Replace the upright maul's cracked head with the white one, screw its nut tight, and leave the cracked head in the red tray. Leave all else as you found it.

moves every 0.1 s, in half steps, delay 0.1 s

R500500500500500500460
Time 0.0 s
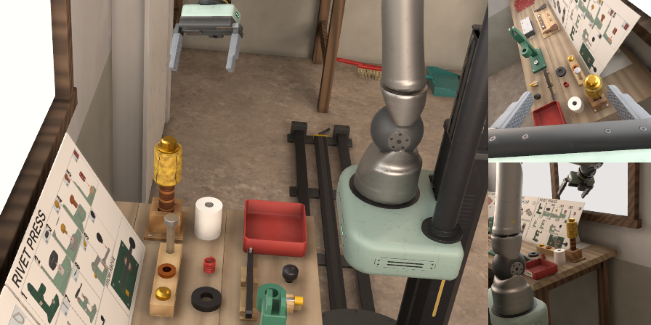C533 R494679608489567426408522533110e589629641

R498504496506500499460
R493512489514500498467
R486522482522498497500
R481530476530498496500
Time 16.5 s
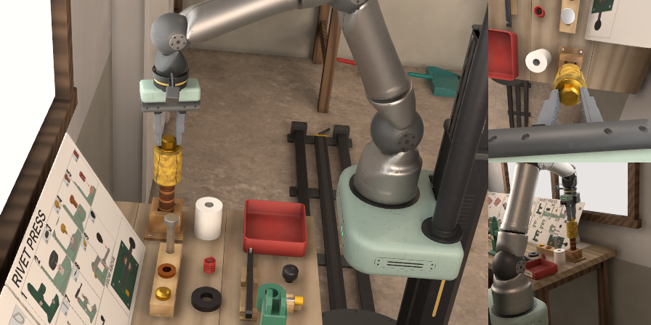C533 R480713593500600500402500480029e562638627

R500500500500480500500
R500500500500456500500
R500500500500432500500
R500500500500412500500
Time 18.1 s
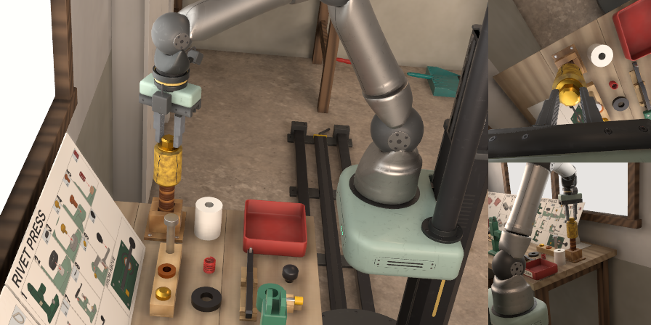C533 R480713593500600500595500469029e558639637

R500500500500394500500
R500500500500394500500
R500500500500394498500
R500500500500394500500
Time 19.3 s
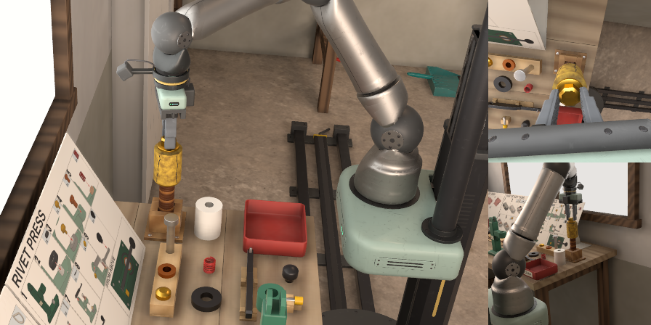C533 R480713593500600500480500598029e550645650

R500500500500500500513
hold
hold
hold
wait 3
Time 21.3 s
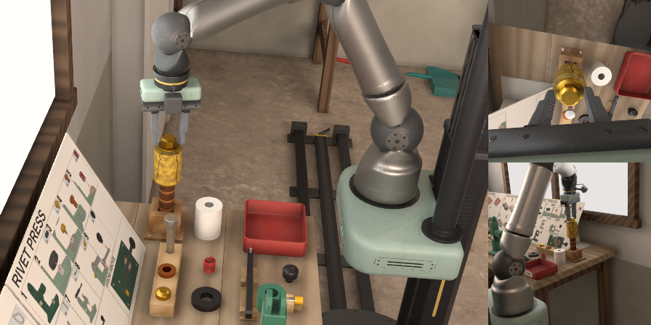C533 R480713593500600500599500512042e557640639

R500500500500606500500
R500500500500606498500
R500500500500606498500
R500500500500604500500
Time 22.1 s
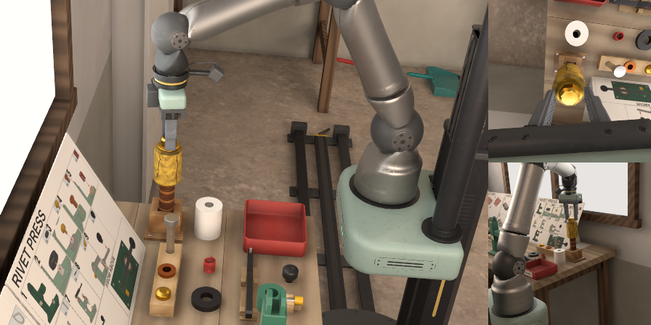C533 R480713593500600500518500402042e561638632

R498500502500606500500
R500500500498606500500
R502500500500606500500
R500500498500606500500
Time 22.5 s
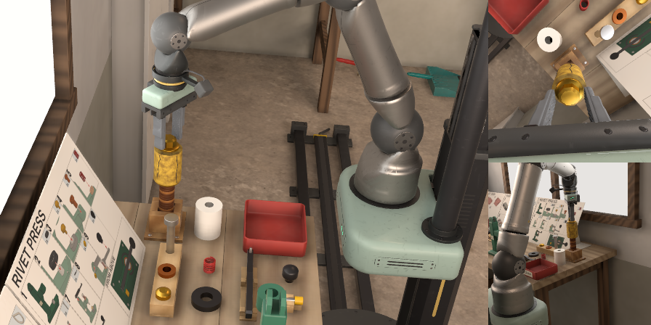C533 R480713593500600500434500425042e562638629

R500500498500606500500
R500500500500606500500
R500500502500604500500
R500500500500594500500
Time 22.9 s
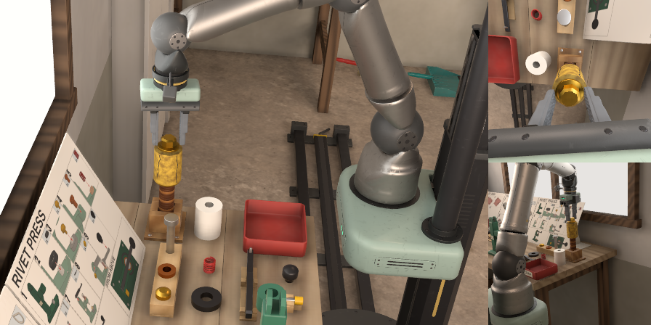C533 R480713593500600500400500496042e563638626

R500500500502580500460
R500500500502552500460
R500500500500524500470
hold
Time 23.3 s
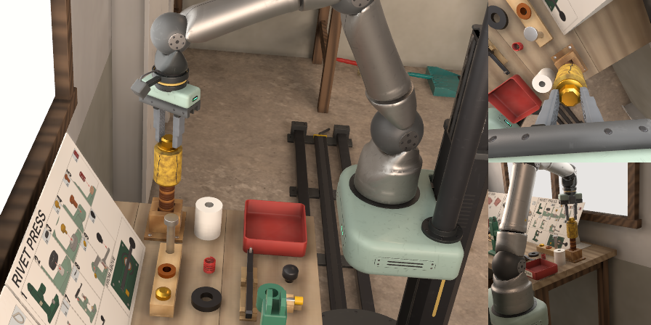C533 R480713593500600500415500552028e564638624

R500500500500498500500
R500500500500490500500
R500500500500480500500
R500500500500456500500
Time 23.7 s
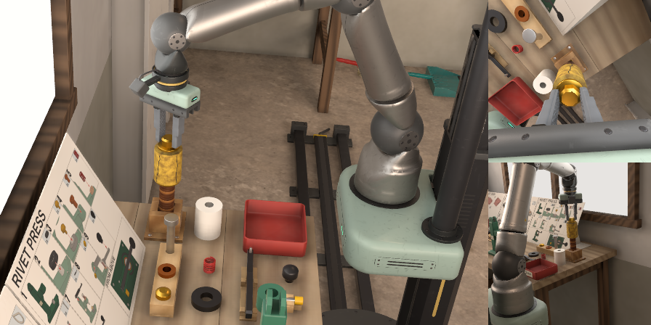C533 R480713593500600500415500553029e564638624

R500500500500432500500
R500500500500412500500
R500500500500400500500
R500500500500396500500
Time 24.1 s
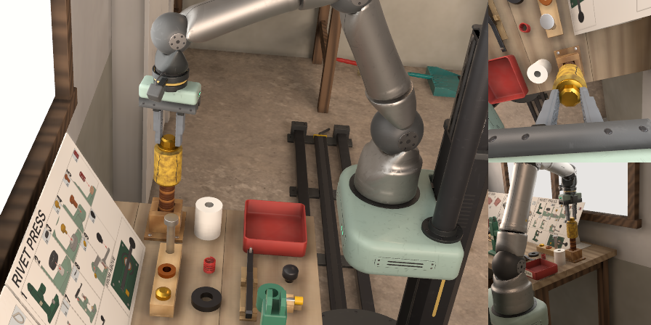C533 R480713593500600500400500507029e563638625

R500500500500394500500
R500500500498394500500
R498500500498396500500
R498500500500396500500e490504519
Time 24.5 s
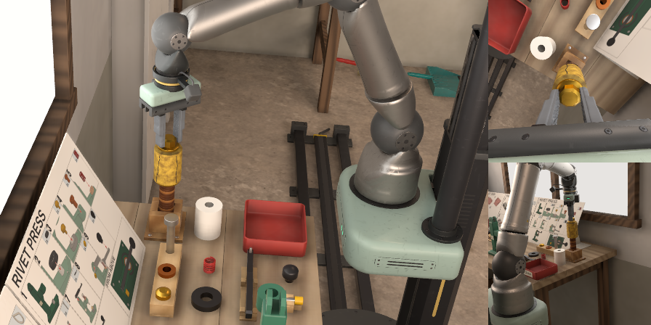C533 R481713593500600500426500433029e562638628

R500500500500394500500
R500500500498394500500
R500500498500394500500
R500500498500394500500
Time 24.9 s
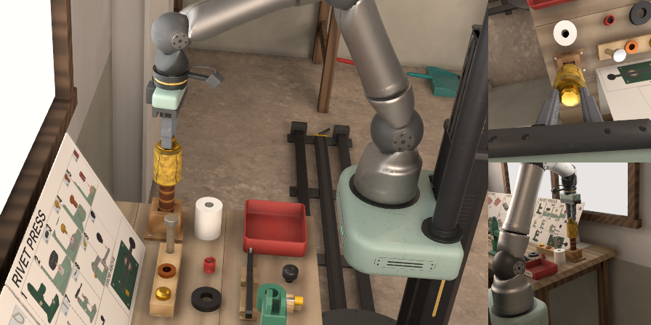C533 R480713593500600500496500400029e561638632

R500500500500396500500
R500500500498396500500
R500500500500394500500
R500500498500394500500
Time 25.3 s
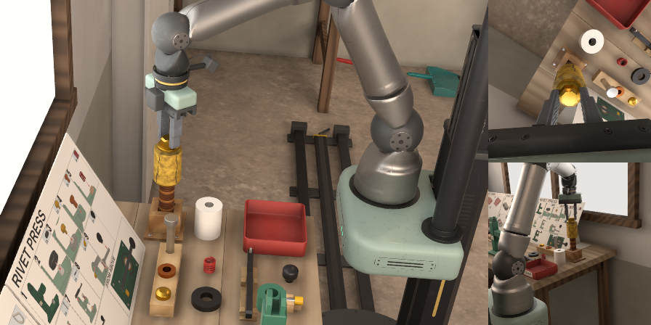C533 R480713593500600500569500427029e559639635

R500500500500396500500
R498500500500396500500
R500500500500394500500
R500500500500394500500e485508524
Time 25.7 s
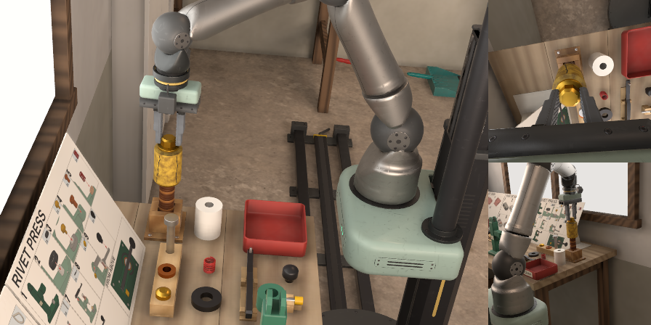C533 R480713593500600500600500499029e557640638

R500500500500394500500
R500500500500394500500
R500500500500394500500
R500500500500394500500
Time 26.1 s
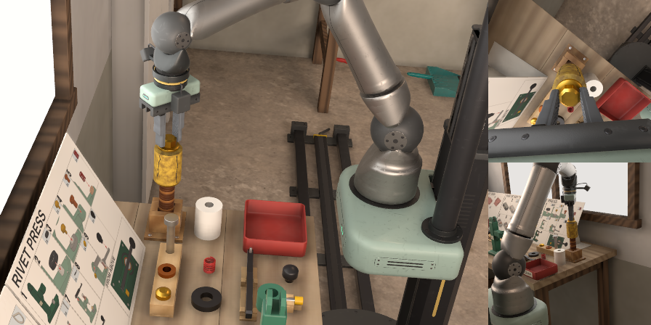C533 R480713593500600500570500571029e555641643

R500500500500398500500
R500500500500406500500
R500500500500422500500
R500500500500454500500
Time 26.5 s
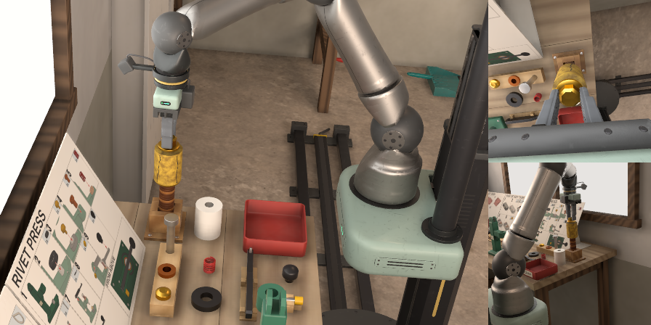C533 R480713593500600500501500600029e552644648

R500500500500484500500
hold
hold
R500500500500500500513
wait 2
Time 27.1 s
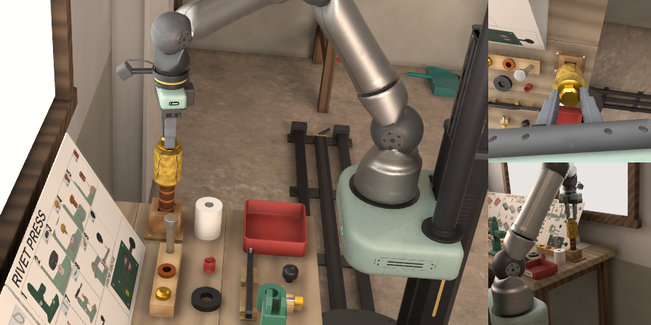C533 R480713593500600500480500598029e551645649

hold
hold
hold
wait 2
R500500500500518500500
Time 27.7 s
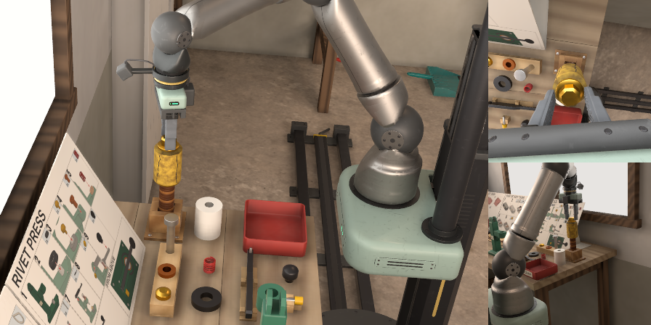C533 R480713593500600500480500598042e551645649

R500500500500550500500
R502500500500578500500
R500498500500596500500
R500498500500604500500
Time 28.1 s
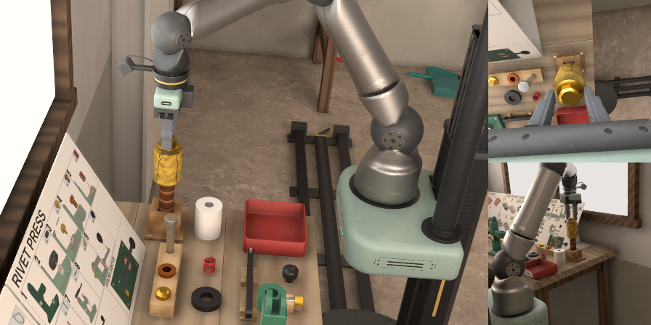C533 R480713593500600500506500600042e552643647

R500500500500606500500
R500500500500606500500
R500500498500606500500
R500500500500606500500
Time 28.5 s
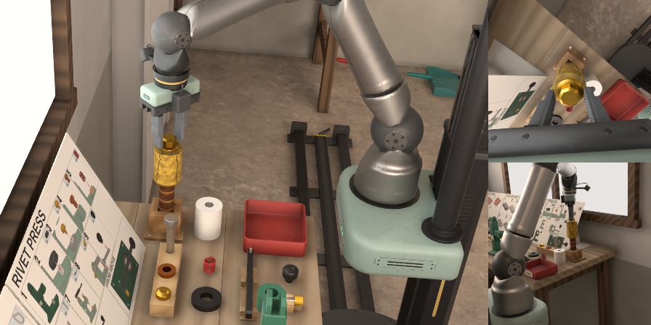C533 R480713593500600500581500559042e556641642

R500500500502604500500
R500500500500606500500e504496487
R500500500500606500500
R500500502500606500500
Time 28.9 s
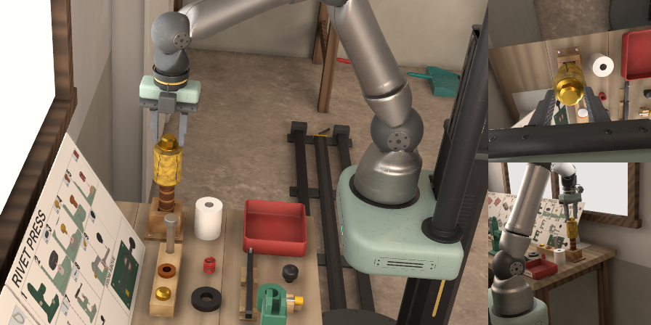C533 R480713593500600500598500482042e558639638

R500500498500606500500
R500500500500606500500
R500500500500606500500
R500500500500606500500
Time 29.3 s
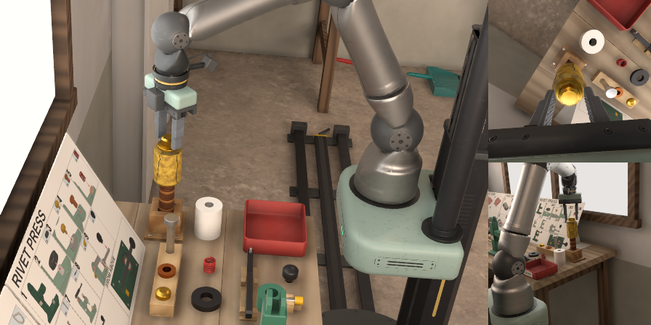C533 R480713593500600500555500417042e559639634

R500500500500604500500
R500500500500604500500
R500500500500606500500
R500500500500606500500
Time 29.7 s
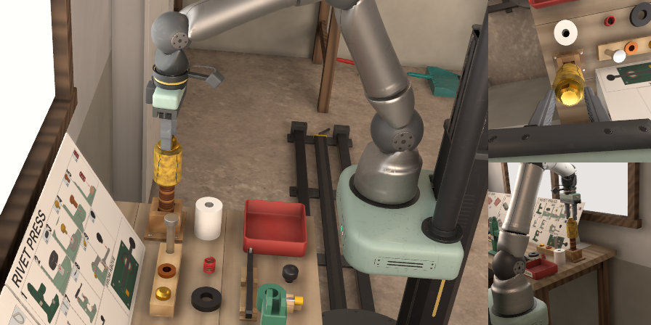C533 R480713593500600500478500402042e561638631

R500500500500606500500
R500500500500606500500
R500500500500606500500
R500500500500606500500
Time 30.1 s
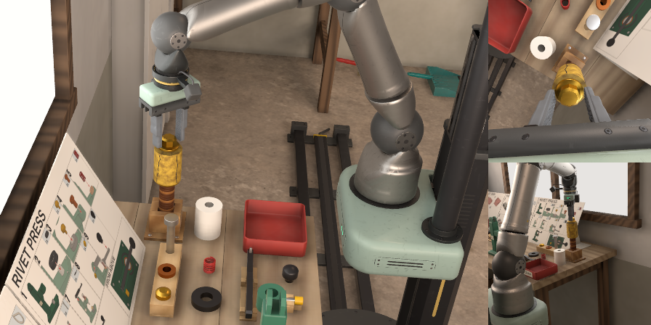C533 R480713593500600500414500448042e562638628

R500500500500606500500
R500500500500600500500
R500500500500588500500
R500500500500566500460
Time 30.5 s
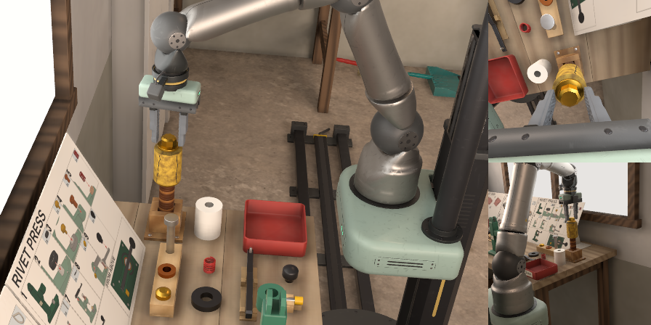C533 R480713593500600500403500524042e563638625

R500500500500538500460
R500500500500516500469
R500500500502502500500
R500500500502492500500
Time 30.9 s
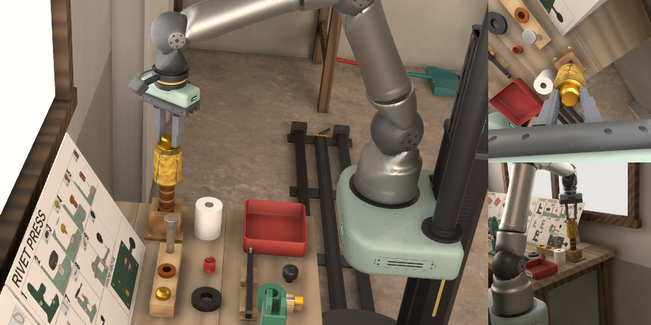C533 R480713593500600500417501555029e564638623

R500500500500486500500
R500500500500470500500
R500500500500444500500
R500500500500420500500e496500519
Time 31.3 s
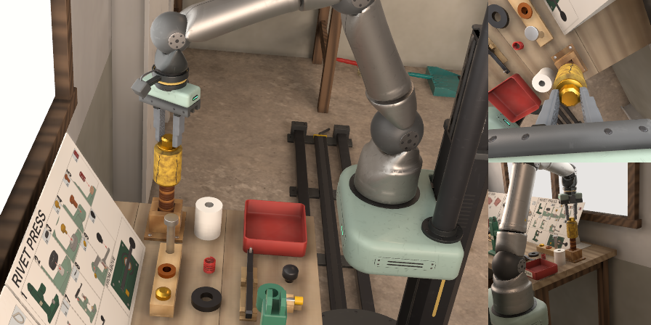C533 R480713593500600500410500544029e564638624

R500500500498404500500
R500500500498398500500
R500500500500394500500
R500500500500394500500
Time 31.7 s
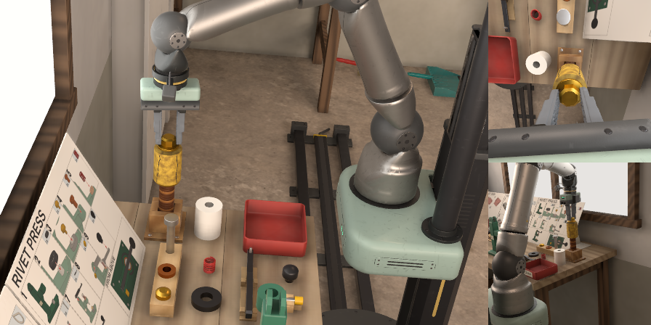C533 R480713593500600500403500478029e562638627

R500500500500396500500
R500500500500396500500
R500500500500394500500
R500500500500394500500
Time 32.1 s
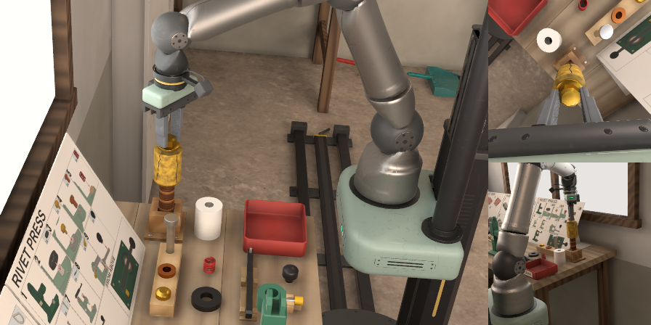C533 R480713593500600500440500420029e561638630

R500500500500394500500
R500500500500394500500
R500500500500394500500
R500500500500396498500
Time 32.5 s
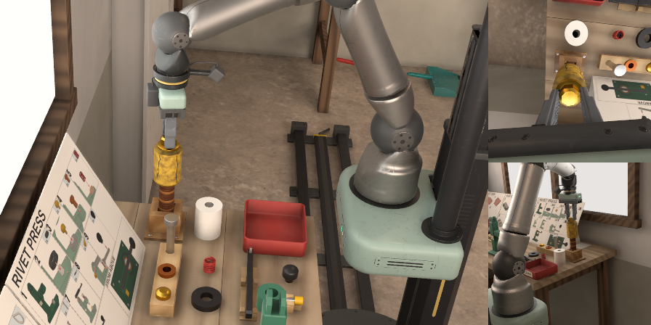C533 R480712593500600500526500403029e560638633

R500500498500396498500
R500498498500394500500
R500500500500394500500
R500500500498394498500e487506524
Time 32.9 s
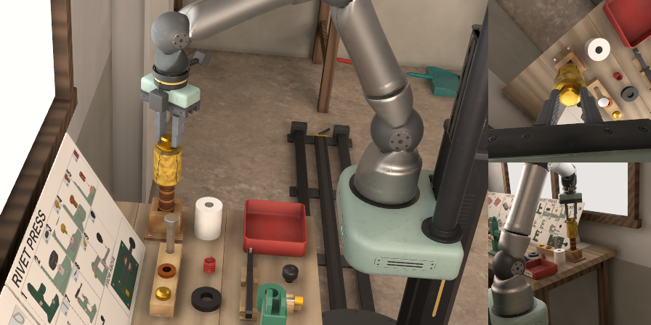C533 R480712593500600501587501451029e559639636

R500500500500394498500
R500500500500396500500
R500500500500396500500
R500500500500394500500
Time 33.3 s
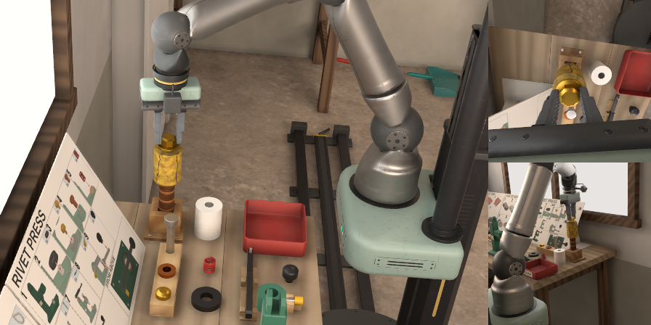C533 R480712593500600500596500529029e556640640

R500498500500394500500
R500498500500394500500
R500498500500396500500e483514526
R500498500500402500500
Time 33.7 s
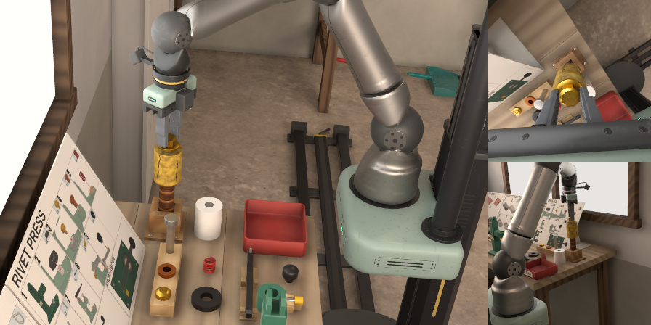C533 R480712593500600500546500589029e554642644

R500500500500412500500
R500494500500436500500
R500484500500470498500
R502478500
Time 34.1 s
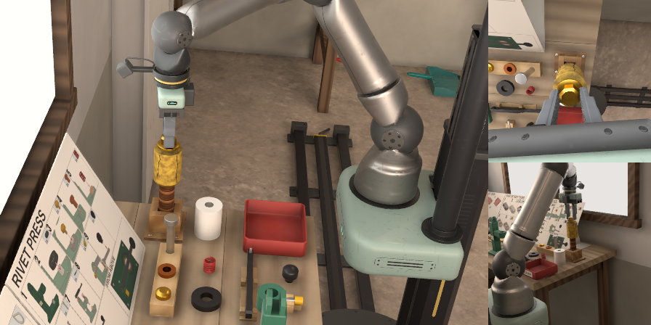C533 R480712593499600500483500599029e551644649

R500476500
R500480500
R500490500
hold
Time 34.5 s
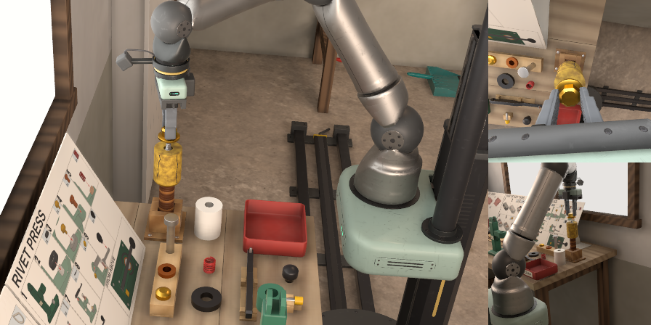C533 R480707593500600500480500598029e551644649

hold
hold
R511500493500508502500
R522500485500518502500
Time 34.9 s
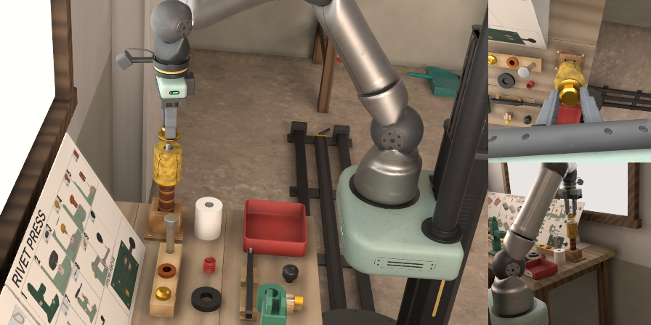C533 R481707593500600500481500598029e551644649

R535498477500526500500
R543498472500534498500
R547498470500536500500
R546500468500536500500
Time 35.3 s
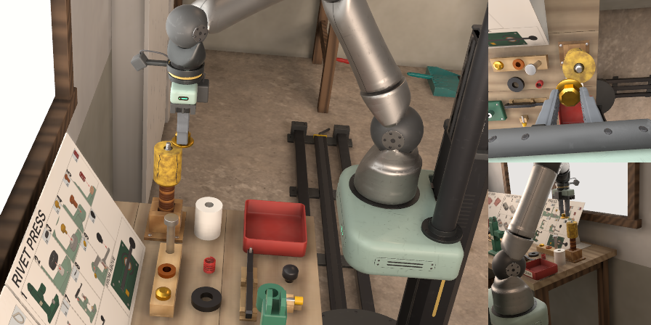C533 R489707588500600500503500600029e557640646

R546500468500536500500
R547500470500536500500
R545504472500536500500
R541512475500538500500
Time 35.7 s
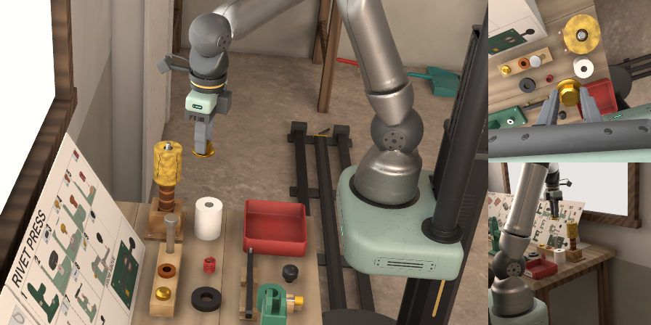C533 R499707581500600500530500595029e564636642

R537524475500536500500
R531536478500536500500
R521558487500536498500
R513578492500534498500
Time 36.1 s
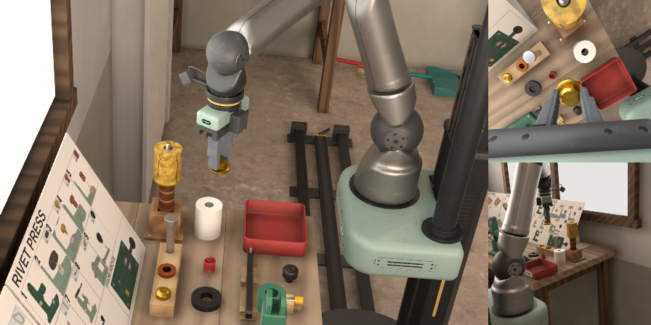C533 R506714576500600500556500583029e569634638

R506594497500534500500
R502602498500534500500
R500604500500534500500
R500604500500532502500
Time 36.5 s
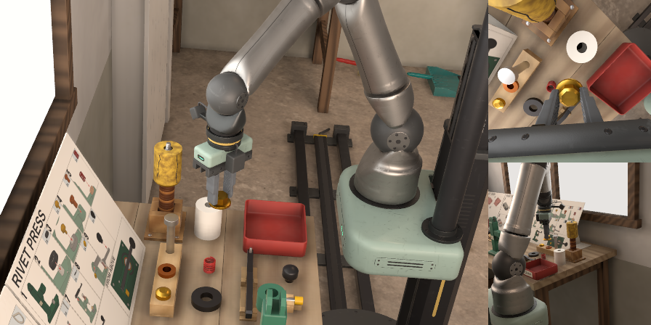C533 R507732575501600500573499568029e563637636

R500596500500530502500
R500588500500528500500
R500568500500520500500
R500548500498510500500
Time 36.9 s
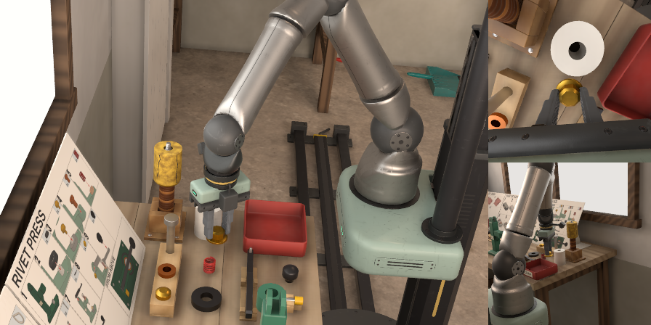C533 R507756575501600500588499547029e553643632

R500532502498504500500
R500524502500502500500
R500512500
R500506500500500500515
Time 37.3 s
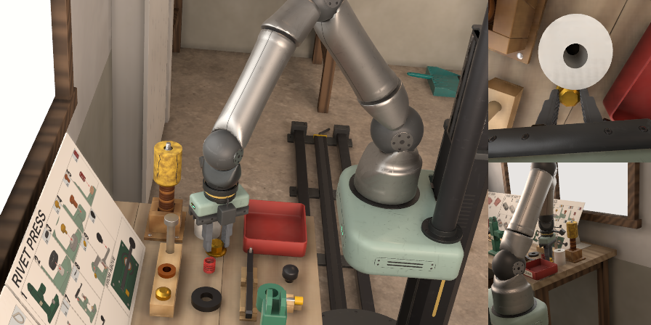C533 R507763575500600500590500544029e549646630

hold
hold
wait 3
R500486500
R500468500502498502500
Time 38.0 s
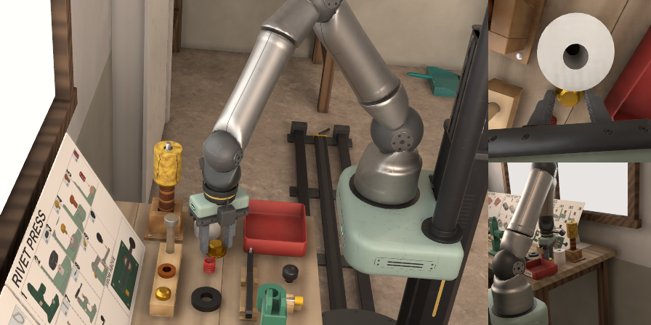C533 R507764575500600500590500544044e549646630

R500442502507494505500
R498418502513488506516
R497402504519482510500
R495398505524478513500
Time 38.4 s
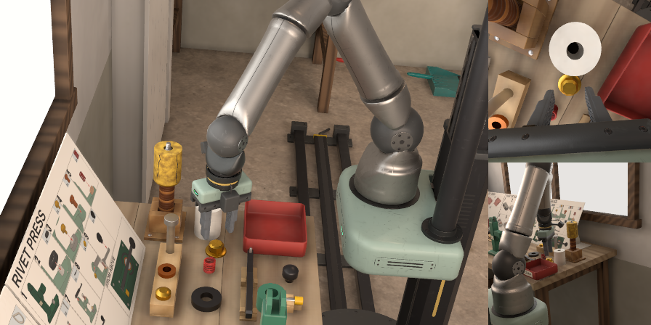C533 R507751576497600505588500548055e556641631

R495394505524476517500
R495394505524476517500
R495394505523476519500
R491400505523476519500
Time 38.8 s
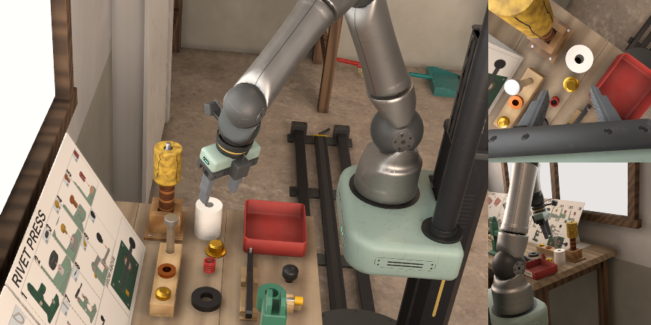C533 R506728577483596520578500563060e568635629

R483414510521476520500
R474434515521476521500
R463458525519476524500
R454484532517476524525
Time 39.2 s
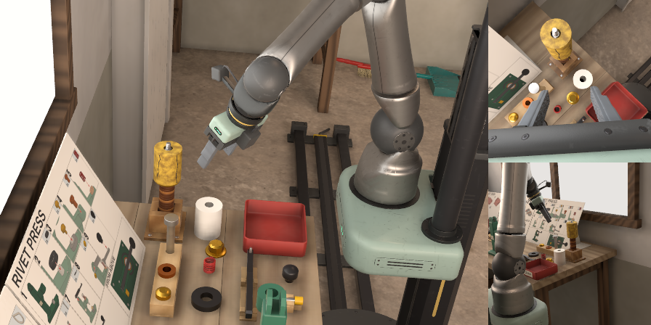C533 R503709579464588530565500576060e578632629

R444508537515478522500
R442524538515480520500
R455524530510484517500
R472518520506490511500
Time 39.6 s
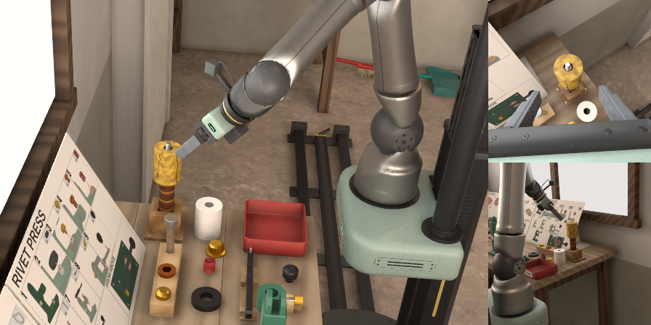C533 R491709587445577533551500586085e580631630

R487510510
hold
hold
hold
